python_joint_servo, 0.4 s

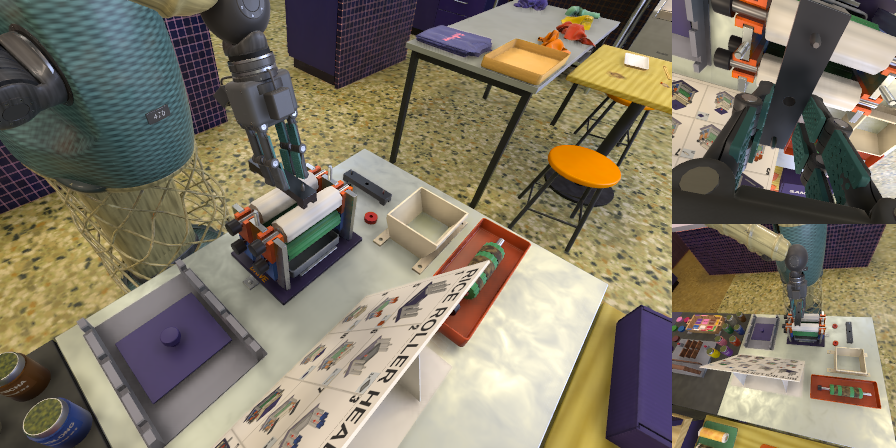R joints 146 29 49 122 -71 -61 87, 635 -80 1090, 31 -6 -95, 22 98 1, 29. Torso joints 582. Base. Camera 914 -418 1432, -32 60 -73, 86 51 5
arm.servo_j([2.542, 0.515, 0.848, 2.133, -1.238, -1.065, 1.522])
arm.gripper.move(0.029)
torso.move(0.582)
base.move(0.000, 0.000, 0.000)

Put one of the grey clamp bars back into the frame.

arm.servo_j([2.569, 0.616, 0.780, 2.201, -1.290, -1.067, 1.488])
arm.gripper.move(0.000)
